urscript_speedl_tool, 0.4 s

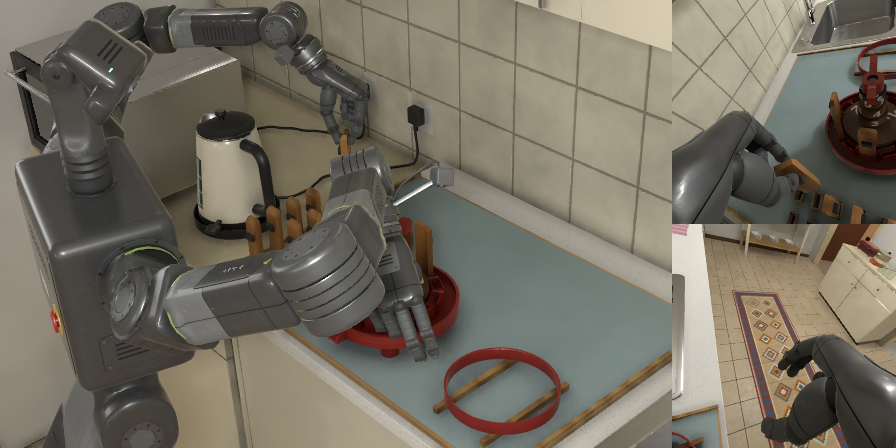R 55 910 1158, 28 96 0, 1 0 -100, 59, tips 15 10 125, 23 84 125, 6 83 126, -10 40 66, -22 39 59. L -43 918 1734, -3 99 -17, -99 0 14, 2, tips 15 -33 124, 16 -55 126, 7 -45 63, -10 -43 56, -22 -42 51. Base. Camera 1186, -4 53 84, 100 7 0

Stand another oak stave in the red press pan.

speedl(in_tool([0.000, 0.000, 0.000, 0.00, 0.00, 0.00]), a=5) # right
rq_move(100) # right
set_thumb([0.000, 0.000, 0.000]) # right
set_index([0.000, 0.000, 0.000]) # right
set_middle([0.000, 0.000, 0.000]) # right
set_ring([0.000, 0.000, 0.000]) # right
set_little([0.000, 0.000, 0.000]) # right
speedl(in_tool([0.053, -0.042, 0.035, -0.11, 0.01, 0.70]), a=5) # left
rq_move(255) # left
set_thumb([0.000, 0.000, 0.000]) # left
set_index([0.000, 0.000, 0.000]) # left
set_middle([0.000, 0.000, 0.000]) # left
set_ring([0.000, 0.000, 0.000]) # left
set_little([0.000, 0.000, 0.000]) # left
set_base([0.000, 0.000, 0.000])
